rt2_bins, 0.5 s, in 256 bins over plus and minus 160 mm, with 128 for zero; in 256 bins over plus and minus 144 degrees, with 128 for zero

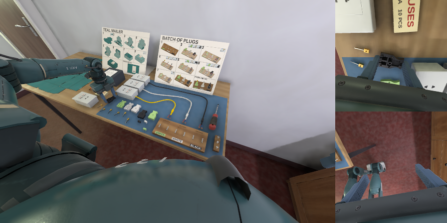R 329 -350 201, 0 0 -100, 0 -100 0, 110. L 437 553 25, 0 0 -100, 98 -21 0, 53. Base. Head 23 49. Camera 102 31 481, 61 26 -75, 39 -92 0

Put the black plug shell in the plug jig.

0 128 128 128 128 128 128 0 124 71 152 128 128 129 154 128 128 128 128 128
